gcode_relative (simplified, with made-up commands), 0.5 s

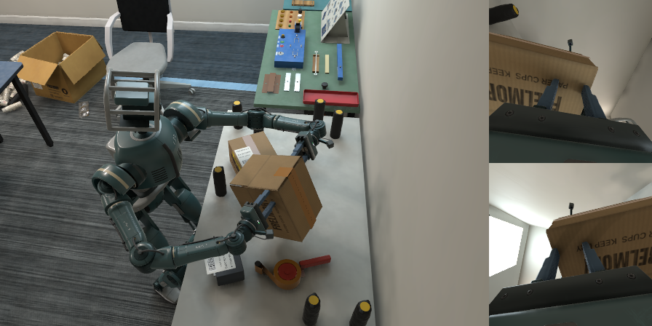R 574 10 375, 4 100 1, 43 -1 -91, 45. L 577 221 374, 0 -100 1, -42 1 91, 45. Base. Camera 977 -752 1496, -37 57 -73, 86 51 -4

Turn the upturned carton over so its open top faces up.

T1 G91 G1 X43.2 Y-4.2 Z-69.5 A0.7 B18.7 C1.5 S44.9
T2 G91 G1 X32.0 Y-3.8 Z-70.0 A0.2 B18.6 C5.4 S44.9
